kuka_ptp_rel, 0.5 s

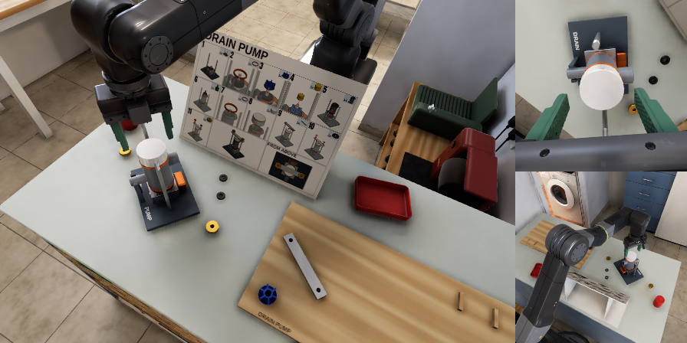R joints 11 53 46 0 80 -65, 698 -193 203, 0 0 -100, -80 60 0, 74. Torso joints 539. Base. Camera 962 153 646, -55 -22 -80, -48 88 9

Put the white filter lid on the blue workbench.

PTP_REL {A1 -0.28, A2 1.41, A3 1.71, A4 -0.46, A5 -2.90, A6 -0.12}
